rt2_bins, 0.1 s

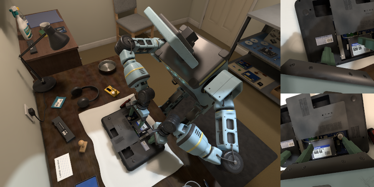R 489 38 68, 34 -1 -94, 0 -100 1, 95. L 481 196 52, 39 -19 -90, -42 -91 1, 0. Base. Camera 756 495 923, -36 -55 -75, -85 53 2

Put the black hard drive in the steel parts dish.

0 132 134 128 129 127 128 15 128 128 128 128 128 128 255 128 128 128
